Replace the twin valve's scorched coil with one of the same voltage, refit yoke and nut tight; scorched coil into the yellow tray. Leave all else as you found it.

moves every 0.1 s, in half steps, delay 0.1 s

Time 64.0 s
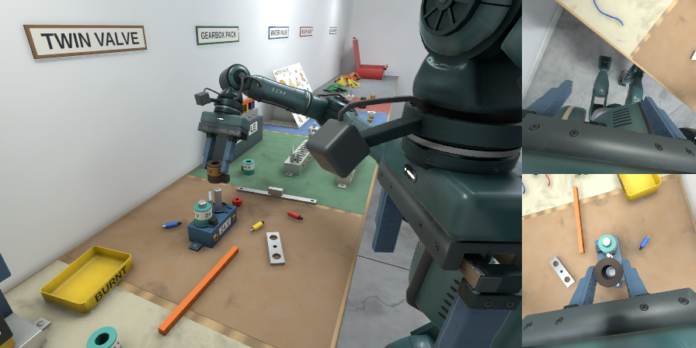C526 R474573403478585453409500541040e552553451 L532550293500600499502501600110e552514223

R467482471500508500500
R445484450500512500500
R431492439500516500500
R422496433500518500500
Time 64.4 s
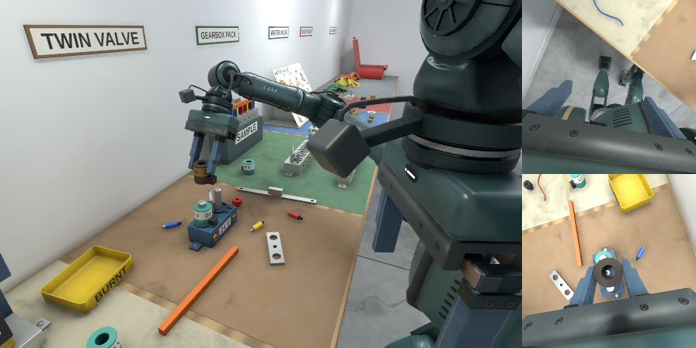C526 R466570395476585454412500547040e546551447 L532550293500600499502501600110e552514223

R420498431500516502500
R420500431500516502500
R420500431500516502500
R420498431500516502500
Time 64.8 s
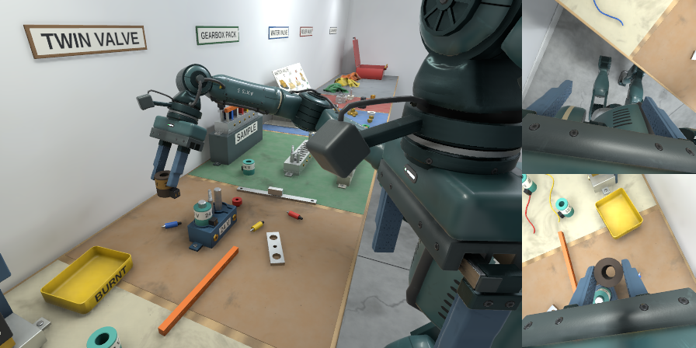C526 R448570381470585457418501557040e532547434 L532550293500600499502501600110e552514223

R422500431502516502500
R420500431502516502500
R422502433500516500500
R428510441500516500500
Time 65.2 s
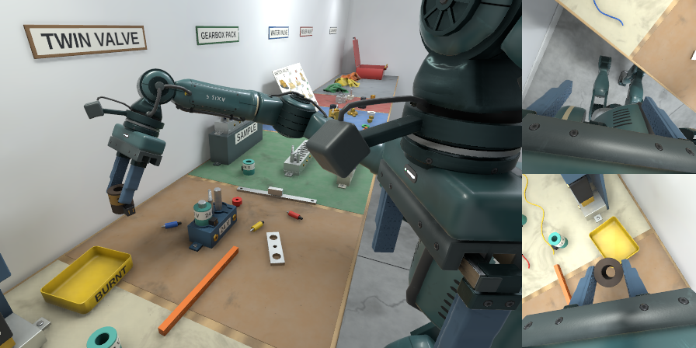C526 R432570366466585461425500566040e519545415 L532550293500600499502501600110e552514223

R435518446500516502500
R448538457502516502500
R462568468502518502500
R477580483500518502500
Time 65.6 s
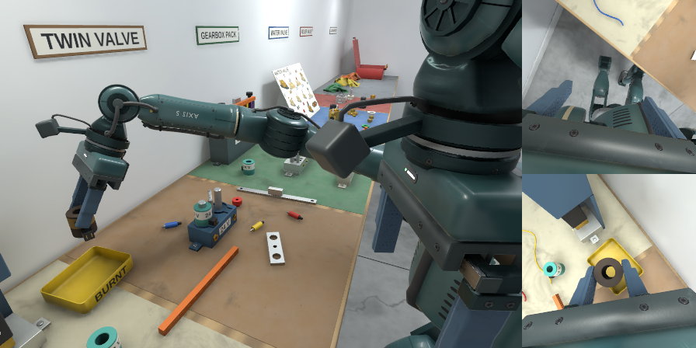C526 R419576355461585466433500575040e512547391 L532550292500600499502501600110e552514223

R491570496498512500500
R500546502500506500500
R502520498500502500500
hold
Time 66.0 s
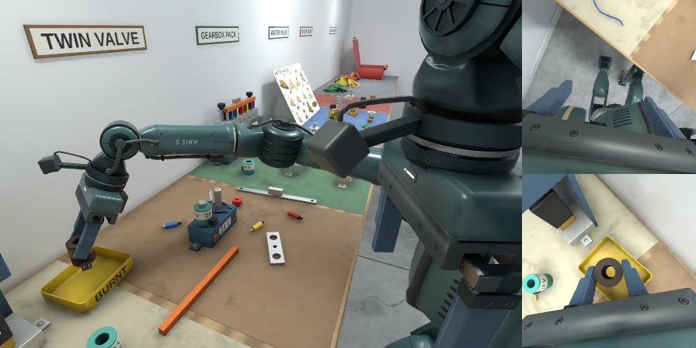C526 R417590353458585469439500580040e510554393 L532550293500600499502501600110e552514223

hold
hold
R497520504
R495542505
R495556505
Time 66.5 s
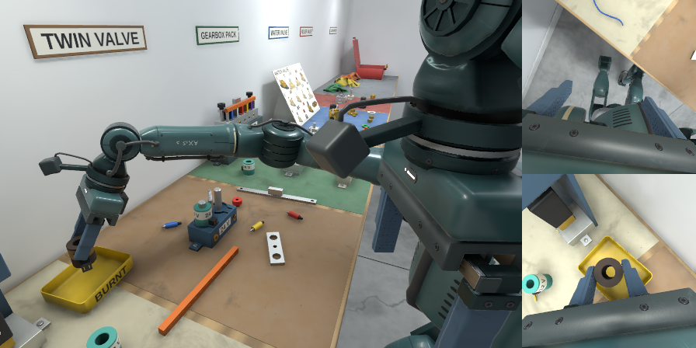C526 R417591353458585468440500580040e510555394 L532550292500600499502501600110e552514223

R498554502
R502540500
R500522500
R500510500
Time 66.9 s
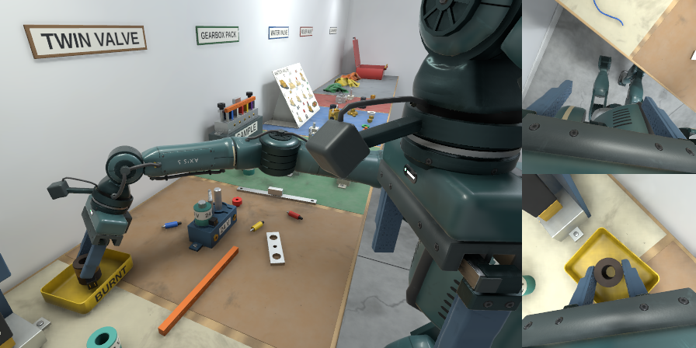C526 R416602354458585468440500580040e510560396 L532550293500600499502501600110e552514223

R500508500
hold
hold
hold
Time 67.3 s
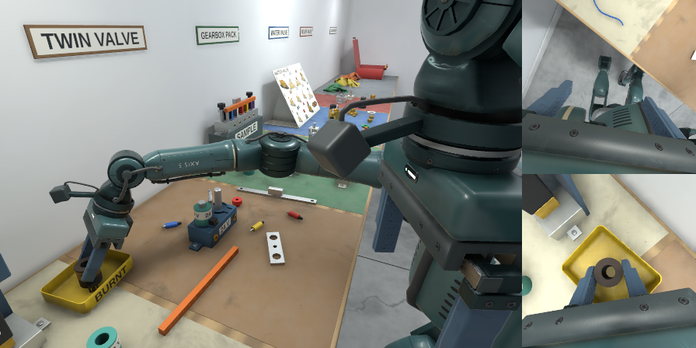C526 R416603354458585468440500580040e510561396 L532550293500600499502501600110e552514223

R500500500500500500500
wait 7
R500500500500500500510
hold
hold
hold
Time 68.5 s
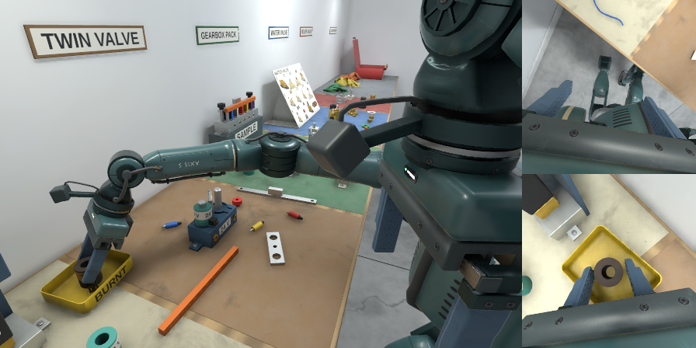C526 R416603354458585468440501580050e510561396 L532550293500600499502501600110e552514223

R500496500500500500510
R500478500502500500500
R500456500502500500514
R500430500
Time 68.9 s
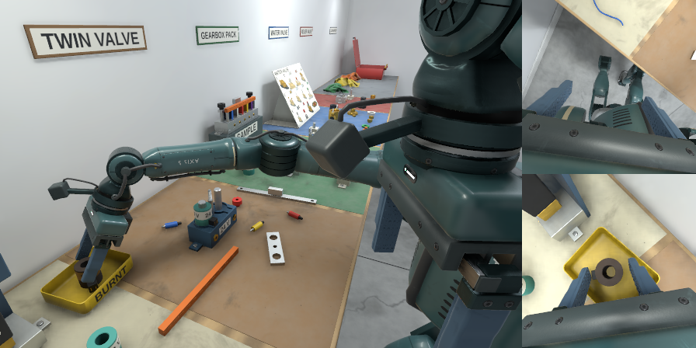C526 R416600354458585469440500580064e510560396 L532550293500600499502501600110e552514223

R503416505502500498500
R511406517503500496500
R521412535503500495500
R536438562503500495500
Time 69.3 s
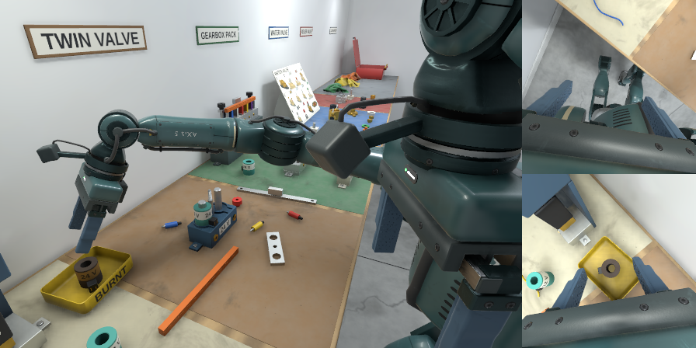C526 R418582356460586470440500580072e511552392 L532550292500600499502501600110e552514223

R548468583503500495500
R554490595
R557498593503500496500
R557500593503498495500
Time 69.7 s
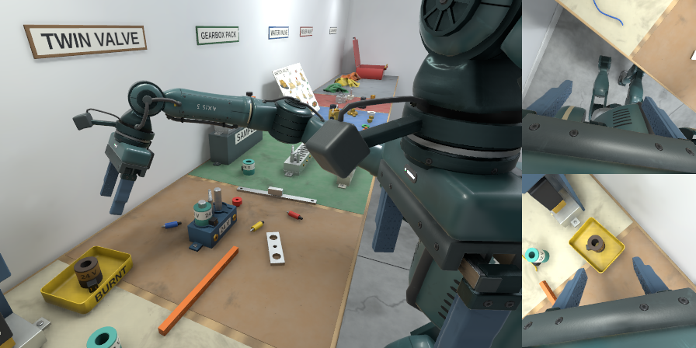C526 R428576374462588472440500580072e517546410 L532550293500600499502501600110e552514223

R557502593503498495500
R557502593
R557500593503500496500
R556500595503500495500
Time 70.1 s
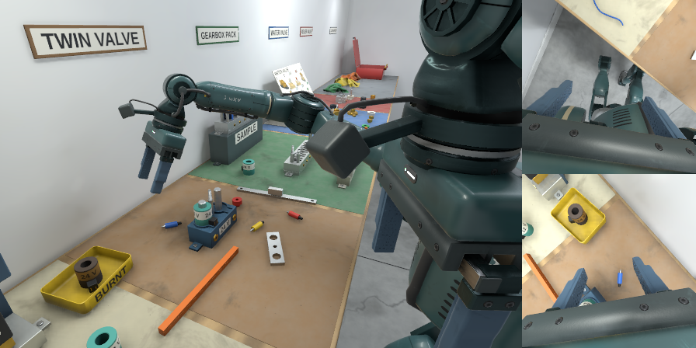C526 R440576394464589473439499579072e527547429 L532550293500600499502501600110e552514223

R557500593503500495500
R557500593501500494500e555504550
R557500593503498495500
R557500593
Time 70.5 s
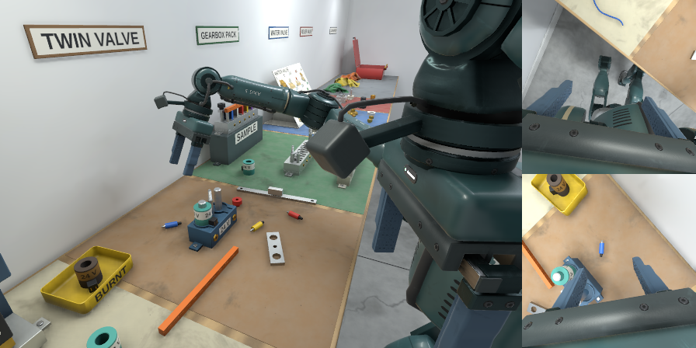C526 R453576414467591475439500579072e539549442 L532550293500600499502501600110e552514223

R557500593503500496500
R556500595503500495500
R556500595503500495500
R557500593503500496500
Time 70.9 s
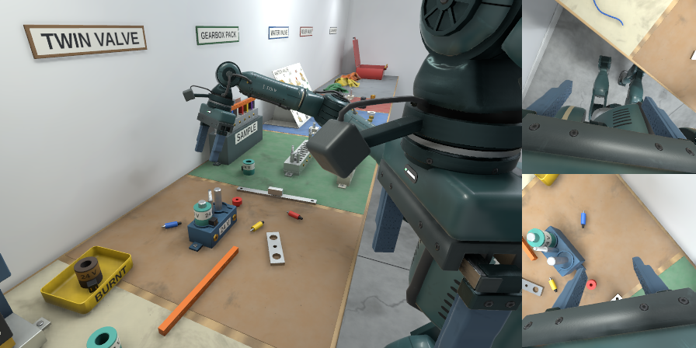C526 R465576434470592477438500579072e550552450 L532550293500600499502501600110e552514223

R557500593503500496500
R555500593503500495500
R557500593503500495500
R557502593503498496500
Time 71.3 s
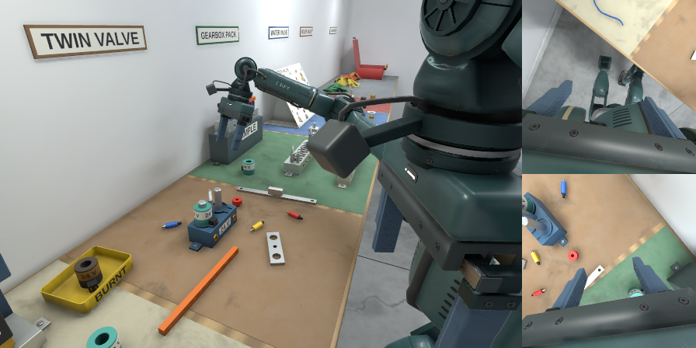C526 R477576454472594478438500579072e559555454 L532550293500600499502501600110e552514223

R555510593503500496500
R549534581505500495500
R540558565505500495500
R525566540
